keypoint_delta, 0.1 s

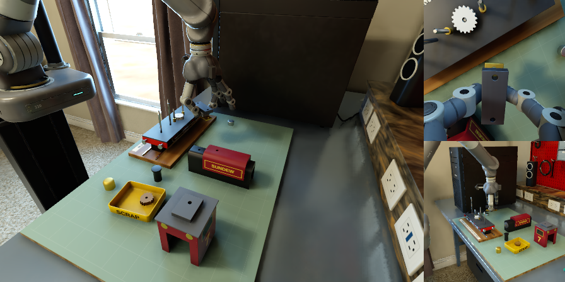R -23 317 665, 3 100 2, 83 -4 56, 19, tips 0 -24 175, 30 103 173, 0 18 176, -30 98 175. Base. Camera 456, 1 55 83, 100 -2 0

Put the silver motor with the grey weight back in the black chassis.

R469463518508499514491500483t500523490i500500500m500467483r500497501 B500500500
